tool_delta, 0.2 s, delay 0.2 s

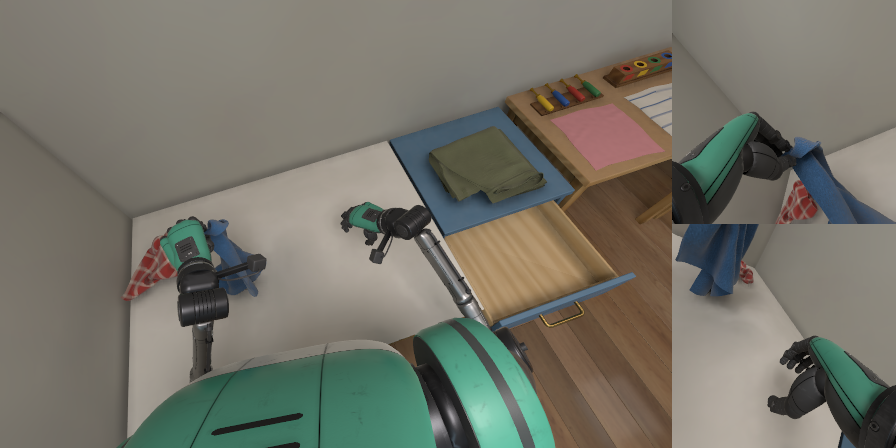R -9 762 420, -14 98 11, -78 -18 60, 52, tips 15 13 124, 21 80 125, 4 80 125, -13 80 122, -28 83 110. L -335 564 329, -30 79 54, 38 61 -69, 1, tips 18 -37 125, 22 -54 127, 1 -52 126, -13 -47 122, -28 -49 109. Base. Camera 1714, -8 86 51, 100 9 0

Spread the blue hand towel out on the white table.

R500500500500500500499t500500500i500500500m500500500r500500500l500500500 L523462458513512513499t503458476i496529487m504513492r500499500l501500500 B500500500
